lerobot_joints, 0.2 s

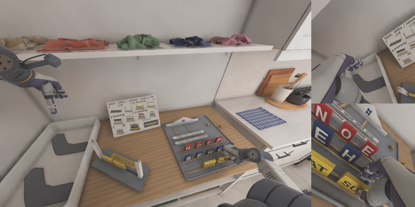R joints -37 36 40 94 66 -50 -29, 297 -596 48, 0 0 -100, 99 -11 0, 7, tips 15 35 124, 24 58 125, 6 58 125, -10 40 63, -21 39 57. L joints 94 43 -62 99 67 -98 49, 592 200 510, 0 0 -100, -100 0 0, 96, tips 15 12 123, 21 -106 124, 4 -106 125, -13 -107 122, -28 -104 102. Torso joints 866. Base. Head -22 35. Camera 132 -33 744, 76 -30 -57, -37 -93 0
{"right_j1.pos": -36.9, "right_j2.pos": 35.7, "right_j3.pos": 39.9, "right_j4.pos": 94.2, "right_j5.pos": 65.7, "right_j6.pos": -49.6, "right_j7.pos": -29.5, "right_grip.pos": 8, "right_thumb_x.pos": 15.0, "right_thumb_y.pos": 35.4, "right_thumb_z.pos": 124.0, "right_index_x.pos": 23.6, "right_index_y.pos": 58.0, "right_index_z.pos": 125.5, "right_middle_x.pos": 5.9, "right_middle_y.pos": 57.7, "right_middle_z.pos": 125.3, "right_ring_x.pos": -9.5, "right_ring_y.pos": 40.1, "right_ring_z.pos": 63.1, "right_little_x.pos": -21.1, "right_little_y.pos": 38.9, "right_little_z.pos": 57.0, "left_j1.pos": 93.8, "left_j2.pos": 42.7, "left_j3.pos": -61.7, "left_j4.pos": 99.2, "left_j5.pos": 67.1, "left_j6.pos": -97.7, "left_j7.pos": 49.0, "left_grip.pos": 100, "left_thumb_x.pos": 15.1, "left_thumb_y.pos": 12.0, "left_thumb_z.pos": 123.1, "left_index_x.pos": 21.1, "left_index_y.pos": -105.7, "left_index_z.pos": 124.2, "left_middle_x.pos": 4.0, "left_middle_y.pos": -106.2, "left_middle_z.pos": 125.3, "left_ring_x.pos": -12.5, "left_ring_y.pos": -106.9, "left_ring_z.pos": 121.5, "left_little_x.pos": -28.1, "left_little_y.pos": -104.4, "left_little_z.pos": 102.2, "t1.pos": 865.7, "forward.pos": 0.0, "left.pos": 0.0, "turn_left.pos": 0.0, "pan.pos": -21.6, "tilt.pos": 35.1}

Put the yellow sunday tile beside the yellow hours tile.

{"right_j1.pos": -37.8, "right_j2.pos": 36.0, "right_j3.pos": 41.1, "right_j4.pos": 95.8, "right_j5.pos": 65.7, "right_j6.pos": -50.7, "right_j7.pos": -28.3, "right_grip.pos": 0, "right_thumb_x.pos": 16.7, "right_thumb_y.pos": 47.4, "right_thumb_z.pos": 120.0, "right_index_x.pos": 22.8, "right_index_y.pos": 51.3, "right_index_z.pos": 123.5, "right_middle_x.pos": 5.5, "right_middle_y.pos": 51.8, "right_middle_z.pos": 123.1, "right_ring_x.pos": -9.5, "right_ring_y.pos": 40.2, "right_ring_z.pos": 60.7, "right_little_x.pos": -20.0, "right_little_y.pos": 39.6, "right_little_z.pos": 54.8, "left_j1.pos": 93.8, "left_j2.pos": 42.8, "left_j3.pos": -61.6, "left_j4.pos": 99.2, "left_j5.pos": 67.1, "left_j6.pos": -97.7, "left_j7.pos": 49.0, "left_grip.pos": 100, "left_thumb_x.pos": 15.1, "left_thumb_y.pos": 12.0, "left_thumb_z.pos": 123.1, "left_index_x.pos": 21.1, "left_index_y.pos": -105.7, "left_index_z.pos": 124.2, "left_middle_x.pos": 4.0, "left_middle_y.pos": -106.2, "left_middle_z.pos": 125.3, "left_ring_x.pos": -12.5, "left_ring_y.pos": -106.9, "left_ring_z.pos": 121.5, "left_little_x.pos": -28.1, "left_little_y.pos": -104.4, "left_little_z.pos": 102.2, "t1.pos": 865.8, "forward.pos": 0.0, "left.pos": 0.1, "turn_left.pos": 0.0, "pan.pos": -21.6, "tilt.pos": 35.1}
